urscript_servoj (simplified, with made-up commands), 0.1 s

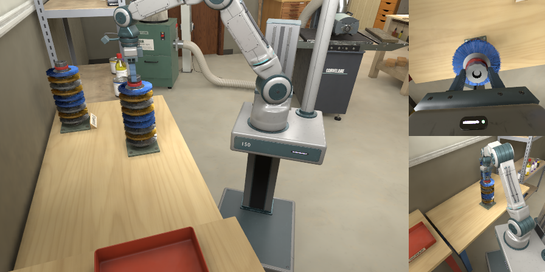R joints 70 29 -19 85 10 69 150, 125 -544 338, 0 0 -100, -87 -49 0, 51. Torso joints 508. Base. Camera 1102 28 730, -82 -23 -52, -28 96 1
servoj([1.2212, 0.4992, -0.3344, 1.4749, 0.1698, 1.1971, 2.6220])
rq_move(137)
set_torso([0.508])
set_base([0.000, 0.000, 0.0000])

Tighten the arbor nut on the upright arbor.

servoj([1.2219, 0.5013, -0.3343, 1.4753, 0.1706, 1.1952, 2.6279])
rq_move(177)
set_base([0.000, 0.000, 0.0002])
